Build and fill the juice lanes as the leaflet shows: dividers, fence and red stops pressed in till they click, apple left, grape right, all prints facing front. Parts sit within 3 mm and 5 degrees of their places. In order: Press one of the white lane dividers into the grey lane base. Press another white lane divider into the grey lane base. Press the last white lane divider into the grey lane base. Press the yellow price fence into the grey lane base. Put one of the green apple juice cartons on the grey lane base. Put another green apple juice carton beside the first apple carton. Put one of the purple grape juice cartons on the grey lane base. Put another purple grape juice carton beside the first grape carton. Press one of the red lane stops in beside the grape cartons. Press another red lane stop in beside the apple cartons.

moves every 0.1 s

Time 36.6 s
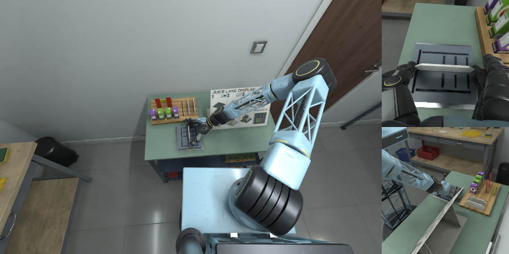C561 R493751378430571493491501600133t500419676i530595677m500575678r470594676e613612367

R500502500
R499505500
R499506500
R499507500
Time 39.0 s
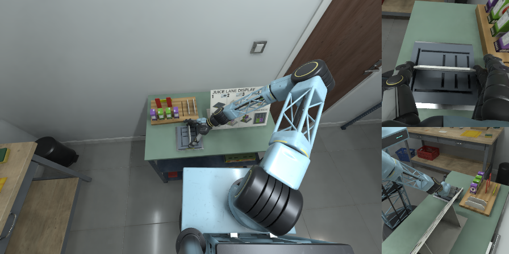C561 R493753378430571493491502600146t500413677i530598675m500582679r470598675e613614367

Rt500495499i500520488m500506499r500517490
Rt500500499i500517488r500515489
R500494500i500511491r500512490
R500484500i500507494
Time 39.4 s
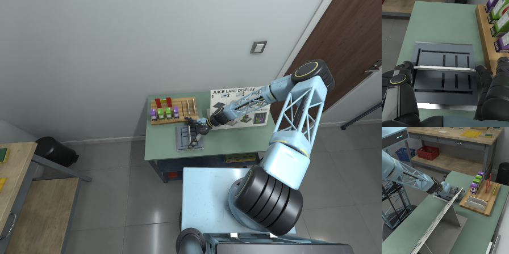C561 R493752377430571492491502600152t500410676i530620661m500588678r470615664e613613367

R500476501r500509492
R500475500i500502498r500508494
R500482499i500501499r500503498
hold
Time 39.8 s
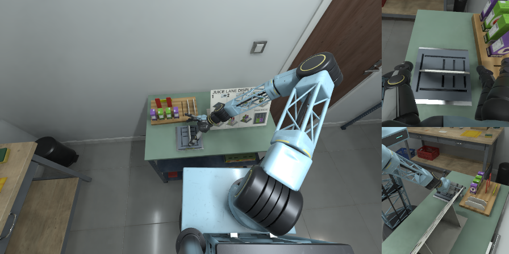C561 R493744378430571493491501600152t500409676i530624658m500588678r470626656e613605366

R500498500
Rr500501499
hold
hold
Ri500496504r500498501
